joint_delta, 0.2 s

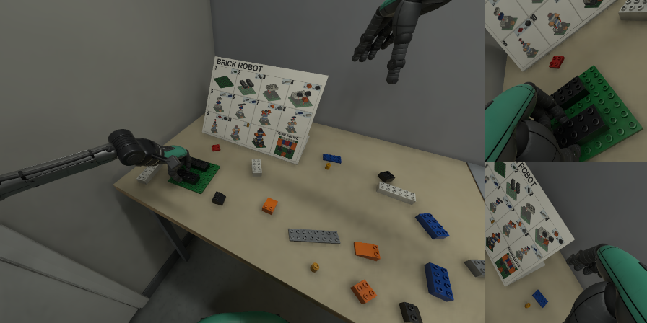R joints 75 46 -24 107 58 -115 32, 493 -267 365, 0 0 -100, 100 0 0, 96, tips 15 -12 123, 21 106 124, 4 106 125, -13 107 122, -28 104 102. L joints 71 59 -81 106 57 -47 31, 526 173 27, 1 -2 -100, -90 43 -1, 15, tips 14 -26 124, 15 -67 125, 7 -45 63, -10 -43 55, -22 -42 51. Torso joints 275. Base. Head -2 40. Camera 125 -3 481, 71 -3 -71, -4 -100 0

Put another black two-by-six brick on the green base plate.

R500499499499499501499500 L496497499494497505499486t502477492i504523492m500500500r500500500l500500500 B500500500
